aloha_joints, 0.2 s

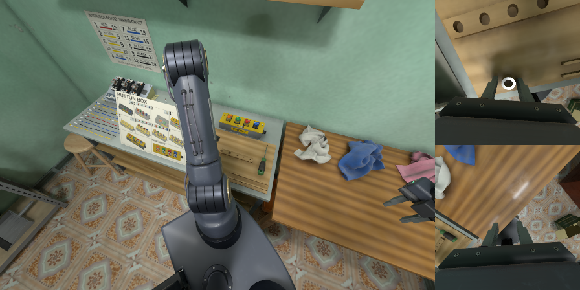R joints -6 37 18 79 -30 75 35, 523 -117 1036, 0 0 -100, -8 -100 0, 39. L joints 58 22 -10 138 -68 4 21, 151 410 802, 0 0 -100, 36 -93 0, 41. Torso joints 529. Base. Head 60 55. Camera 9 63 1532, 29 49 -82, 86 -50 0
[1.018, 0.386, -0.177, 2.412, -1.183, 0.068, 0.365, 0.38, -0.100, 0.648, 0.307, 1.378, -0.528, 1.309, 0.618, 0.36, 0.529, 0.000, 0.000, 0.000, 1.043, 0.964]

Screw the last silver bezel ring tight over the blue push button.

[1.035, 0.384, -0.157, 2.409, -1.174, 0.078, 0.354, 0.01, -0.100, 0.648, 0.307, 1.377, -0.527, 1.310, 0.618, 0.36, 0.529, 0.000, 0.000, 0.000, 1.043, 0.964]
